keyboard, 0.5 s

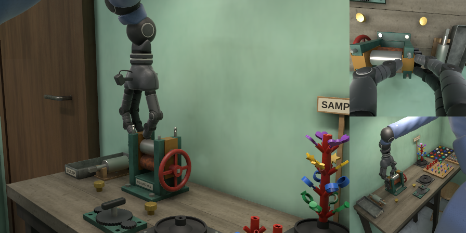R -91 194 1008, -2 100 2, -68 -3 73, 23, tips 0 -23 175, 15 23 177, -15 23 177. Camera 1172, 0 15 99, 100 1 0

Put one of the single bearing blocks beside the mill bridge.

> r22 x17 thumb 0 7 -3 index 0 -6 -2 middle 0 -5 -2
